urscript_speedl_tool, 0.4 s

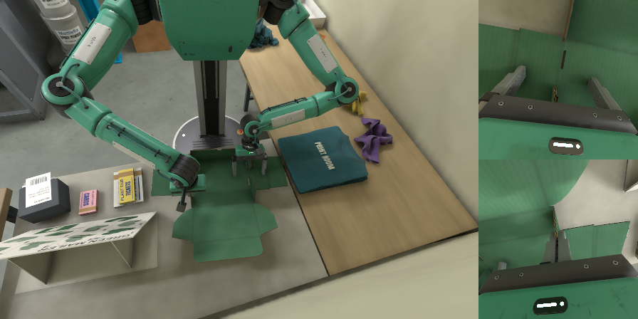R -116 796 327, -2 100 7, -99 -1 -11, 2. L 107 845 449, 6 88 -47, -99 0 -12, 110. Base. Camera 863, 7 85 51, 100 -8 0

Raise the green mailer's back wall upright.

speedl(in_tool([-0.072, 0.000, 0.007, -0.01, 1.05, 0.01]), a=5) # right
rq_move(254) # right
speedl(in_tool([0.000, 0.001, 0.000, 0.00, 0.00, 0.00]), a=5) # left
rq_move(0) # left
set_base([0.000, 0.000, 0.000])
